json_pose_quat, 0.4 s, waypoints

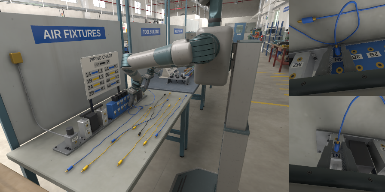R 688 -390 934, 34 0 -94, 0 100 0, 22. L 689 -100 879, 35 0 -94, 1 100 0, 23. Base. Camera -47 1017 1448, 44 -83 -35, -89 -46 -5
{"right": {"position": [0.688, -0.390, 0.934], "rotation": [0.174, -0.002, 0.985, 0.001], "gripper": 0.022}, "left": {"position": [0.689, -0.100, 0.879], "rotation": [0.178, 0.005, 0.984, 0.000], "gripper": 0.023}, "base": [0.000, 0.000, 0.000]}

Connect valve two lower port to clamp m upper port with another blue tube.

{"right": {"position": [0.675, -0.390, 0.955], "rotation": [0.175, 0.002, 0.985, 0.002], "gripper": 0.025}, "left": {"position": [0.679, -0.098, 0.907], "rotation": [0.176, 0.000, 0.984, -0.001]}}
